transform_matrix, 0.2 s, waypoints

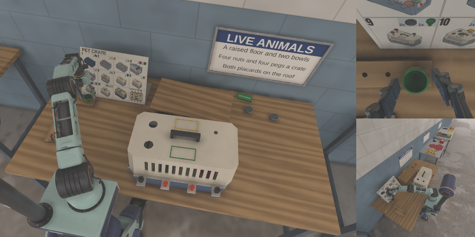R 640 284 69, 0 0 -100, 26 -97 0, 63. Base. Camera -223 -367 1192, 58 6 -81, 17 -98 5
matrix: 0.966 0.257 0.004 0.640 0.257 -0.966 -0.001 0.284 0.003 0.002 -1.000 0.069; gripper: 0.063
base: 0.000 0.000 0.000

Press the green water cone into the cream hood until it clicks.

matrix: 0.966 0.257 0.005 0.640 0.257 -0.966 0.000 0.284 0.005 0.001 -1.000 0.067
